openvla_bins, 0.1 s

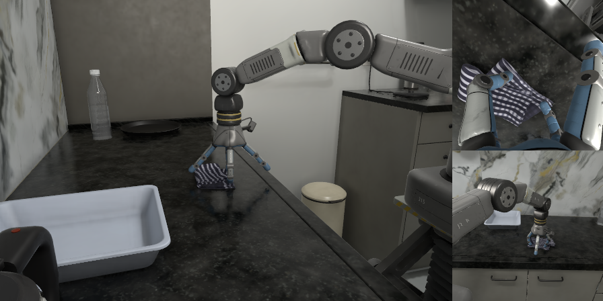R 8 57 850, 1 96 28, 3 28 -96, 66, tips 0 -39 123, 96 0 108, 0 40 123, -95 0 110. Camera 1134, -1 -96 -28

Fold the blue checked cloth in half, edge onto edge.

128 130 129 128 128 128 133 128 128 128 128 128 128 128 128 128 128 128 128
